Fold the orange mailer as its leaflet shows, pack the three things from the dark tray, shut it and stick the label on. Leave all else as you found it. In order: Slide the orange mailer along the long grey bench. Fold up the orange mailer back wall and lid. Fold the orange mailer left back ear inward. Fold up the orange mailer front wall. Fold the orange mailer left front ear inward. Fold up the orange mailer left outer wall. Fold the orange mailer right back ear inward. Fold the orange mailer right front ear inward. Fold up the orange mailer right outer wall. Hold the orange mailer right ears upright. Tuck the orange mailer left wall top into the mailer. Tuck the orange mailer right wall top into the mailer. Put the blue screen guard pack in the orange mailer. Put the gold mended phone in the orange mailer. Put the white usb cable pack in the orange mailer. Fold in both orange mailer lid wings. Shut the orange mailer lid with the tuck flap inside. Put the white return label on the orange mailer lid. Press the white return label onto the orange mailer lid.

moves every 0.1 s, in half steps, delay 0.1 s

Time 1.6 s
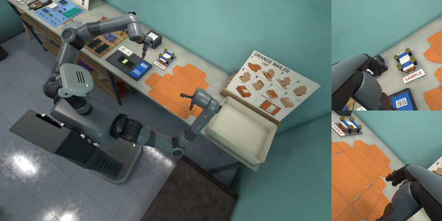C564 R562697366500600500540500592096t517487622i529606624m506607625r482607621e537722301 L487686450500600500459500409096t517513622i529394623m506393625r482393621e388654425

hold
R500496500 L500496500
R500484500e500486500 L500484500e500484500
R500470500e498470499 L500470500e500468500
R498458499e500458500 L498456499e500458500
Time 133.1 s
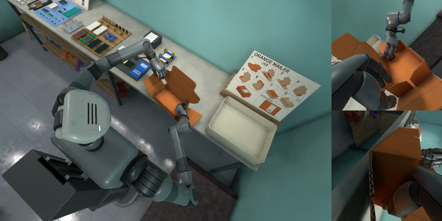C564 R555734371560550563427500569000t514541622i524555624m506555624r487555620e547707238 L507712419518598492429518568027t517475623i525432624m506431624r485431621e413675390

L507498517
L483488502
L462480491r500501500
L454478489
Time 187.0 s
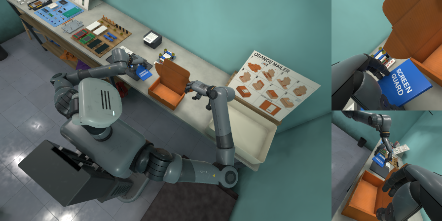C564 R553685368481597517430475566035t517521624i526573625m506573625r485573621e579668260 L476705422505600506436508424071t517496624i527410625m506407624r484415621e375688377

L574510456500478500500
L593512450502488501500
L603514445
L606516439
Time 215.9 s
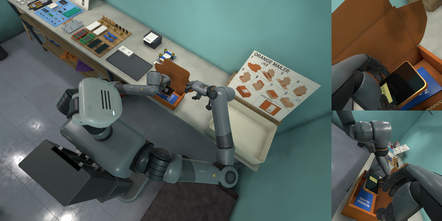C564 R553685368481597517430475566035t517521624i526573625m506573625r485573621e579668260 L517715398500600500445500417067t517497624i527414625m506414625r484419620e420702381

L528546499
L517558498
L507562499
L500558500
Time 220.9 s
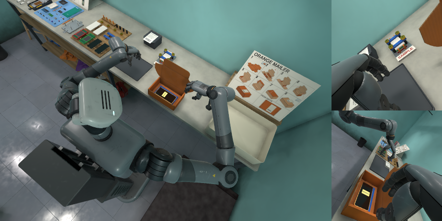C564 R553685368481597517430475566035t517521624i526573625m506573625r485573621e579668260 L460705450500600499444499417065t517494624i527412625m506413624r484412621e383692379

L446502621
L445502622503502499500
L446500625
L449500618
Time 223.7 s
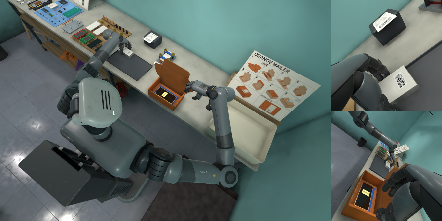C564 R553685368481597517430475566035t517521624i526573625m506573625r485573621e579668260 L437736498500600500443500418065t517494624i527412625m506413624r484412621e405683393

hold
hold
Lt500498500i500501500m500503500r500503500
Lt500493500i499507500m500508500r501509500
Lt500489500i499510500m500512500r501512500
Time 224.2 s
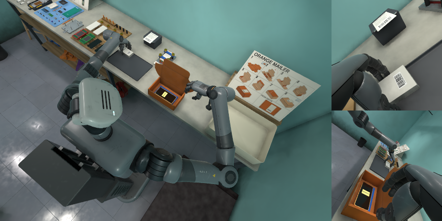C564 R553685368481597517430475566035t517521624i526573625m506573625r485573621e579668260 L437736498500600500443500418063t517493624i527413625m506414624r484414621e405683393

Lt500489500i499510500m500512500r501512500
Lt500502500i499511500m500498500r500505500
Lt500498500i500500499m500499500r500501500
Lt500492499i500499499m500500499r500501500
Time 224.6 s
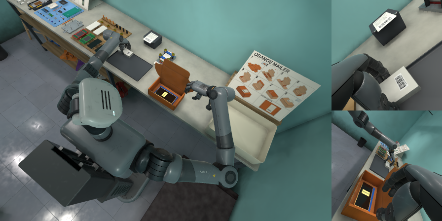C564 R553685368481597517430475566035t517521624i526573625m506573625r485573621e579668260 L437736498500600500443500418053t517491624i526423625m506421625r485423621e405683393

Lt501486499i500500499m500503499
Li500503500r500501500
L500498500500498500500t501488499i500506500m500504500
Lm500505500
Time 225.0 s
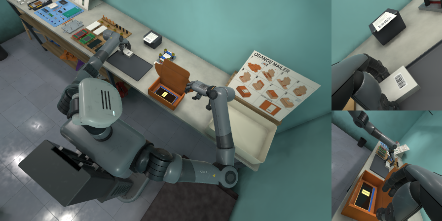C564 R553685368481597517430475566035t517521624i526573625m506573625r485573621e579668260 L437736498500600500443500418051t517488624i527421625m506421624r485421621e405683393

L500500500
hold
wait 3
L501502498
hold
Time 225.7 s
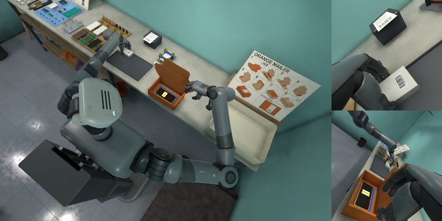C564 R553685368481597517430475566035t517521624i526573625m506573625r485573621e579668260 L437736498500600500443500418050t517488624i526421625m506421625r485421621e405683393

hold
hold
L500494500
L500486500
L499478502
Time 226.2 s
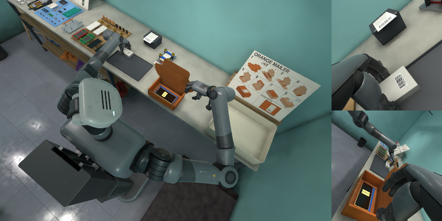C564 R553685368481597517430475566035t517521624i526573625m506573625r485573621e579668260 L438736498500600500443500418050t517488624i526421625m506421625r485422621e405683393

L500474500
L500474500
L500480500
L500488500
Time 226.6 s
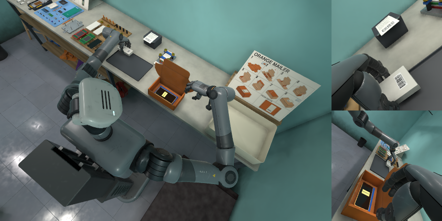C564 R553685368481597517430475566035t517521624i526573625m506573625r485573621e579668260 L437731498500600500444500417050t517488624i526421625m506421625r485422621e403682393

hold
hold
L513490468
L528480436e433536464
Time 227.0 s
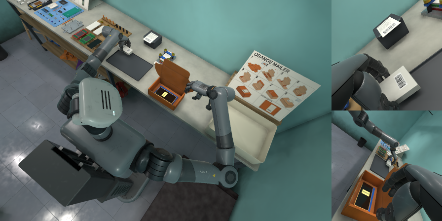C564 R553685368481597517430475566035t517521624i526573625m506573625r485573621e579668260 L438729498500600500444500417050t517488624i526421625m506421625r485422621e401684391

L533474413
L537470406500498500500
L541472404
L544474403
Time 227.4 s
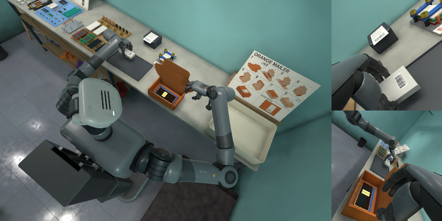C564 R553685368481597517430475566035t517521624i526573625m506573625r485573621e579668260 L444725482500600501444500417050t517488624i526421625m506421625r485422621e389690384

L545476404
L546478407
L548482403498500499500
L550484404
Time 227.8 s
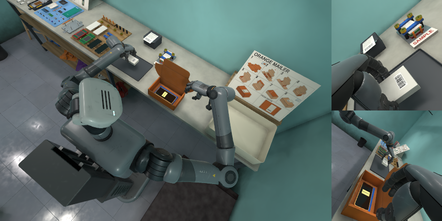C564 R553685368481597517430475566035t517521624i526573625m506573625r485573621e579668260 L454719461500600501444501417050t517488624i526421625m506421625r485422621e382694377

L550486404
L552486405
L551486407t499489499m500504499r500502499
L554486409
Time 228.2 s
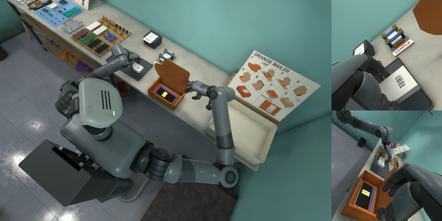C564 R553685368481597517430475566035t517521624i526573625m506573625r485573621e579668260 L466716438500600501445501417050t517488624i526421625m506421625r485422621e382700372

L563488414
L572490423
L581494430
L589496437
